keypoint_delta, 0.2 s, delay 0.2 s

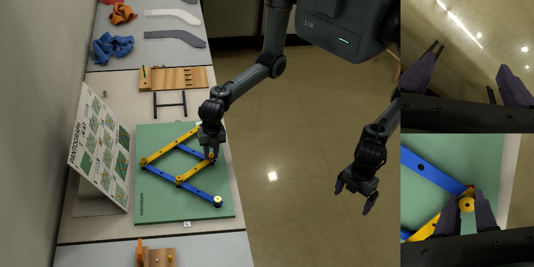R 35 1160 1156, -1 100 0, 98 0 21, 24. L 474 1092 882, 0 100 0, 65 0 -76, 94. Base. Camera 1220, 0 67 74, 100 0 0

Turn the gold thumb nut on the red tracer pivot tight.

R501501499528500521474500479 L500500500
